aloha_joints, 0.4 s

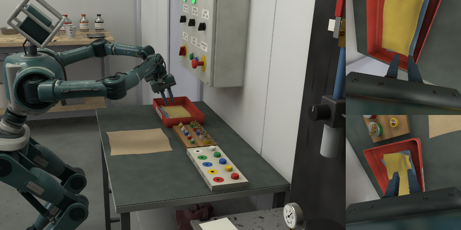R joints 93 18 -81 68 74 -88 -42, 625 -94 112, 33 0 -94, -94 -1 -33, 20. L joints 103 18 -98 68 -92 78 -40, 624 92 114, 33 0 -94, -94 0 -33, 20. Torso joints 244. Base. Camera 197 -1794 679, 24 91 -34, 97 -25 1
[1.793, 0.316, -1.716, 1.184, -1.600, 1.361, -0.690, 0.18, 1.617, 0.314, -1.414, 1.181, 1.292, -1.529, -0.725, 0.18, 0.244, 0.000, 0.000, 0.000]

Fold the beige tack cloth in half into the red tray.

[1.808, 0.310, -1.709, 1.176, -1.580, 1.395, -0.697, 0.18, 1.634, 0.303, -1.402, 1.161, 1.317, -1.567, -0.740, 0.18, 0.244, 0.000, 0.000, 0.000]
